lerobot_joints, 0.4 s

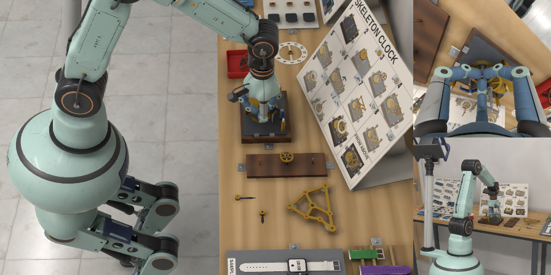R joints 5 8 108 1 53 -99, 417 -36 53, 0 0 -100, -6 100 0, 5, tips 0 -10 132, 9 4 132, -9 5 132. Torso joints 148. Base. Camera 302 -1231 1315, -2 66 -75, 100 -2 -4
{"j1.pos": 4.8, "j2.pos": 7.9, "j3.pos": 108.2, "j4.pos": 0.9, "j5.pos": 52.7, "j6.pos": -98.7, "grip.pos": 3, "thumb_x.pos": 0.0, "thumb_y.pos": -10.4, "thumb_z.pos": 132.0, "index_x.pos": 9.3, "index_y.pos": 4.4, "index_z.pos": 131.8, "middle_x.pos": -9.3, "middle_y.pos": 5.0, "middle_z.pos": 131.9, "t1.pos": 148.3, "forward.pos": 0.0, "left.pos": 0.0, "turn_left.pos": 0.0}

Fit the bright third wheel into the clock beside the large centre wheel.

{"j1.pos": 4.8, "j2.pos": 8.0, "j3.pos": 108.4, "j4.pos": 0.9, "j5.pos": 52.4, "j6.pos": -98.7, "grip.pos": 0, "thumb_x.pos": 0.0, "thumb_y.pos": -7.4, "thumb_z.pos": 130.0, "index_x.pos": 5.3, "index_y.pos": 3.3, "index_z.pos": 129.8, "middle_x.pos": -7.3, "middle_y.pos": 1.9, "middle_z.pos": 130.0, "t1.pos": 148.4, "forward.pos": 0.1, "left.pos": 0.1, "turn_left.pos": 0.0}
